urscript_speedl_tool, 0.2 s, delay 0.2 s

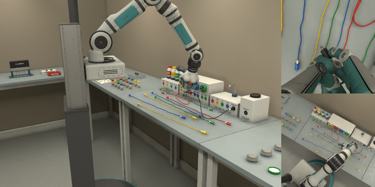R 263 457 1612, -19 95 24, 96 23 -15, 21, tips 0 31 92, 13 -3 150, -3 -9 127, 7 -12 110, -13 -3 150. Base. Camera 578, -1 27 96, 100 3 0

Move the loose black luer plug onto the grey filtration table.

speedl(in_tool([-0.151, 0.039, -0.066, -0.04, -0.51, -1.06]), a=5)
rq_move(214)
set_thumb([0.000, 0.000, 0.000])
set_index([0.000, 0.000, 0.000])
set_middle([0.000, 0.000, 0.000])
set_ring([0.000, 0.000, 0.000])
set_little([0.000, 0.000, 0.000])
set_base([0.000, 0.000, 0.00])
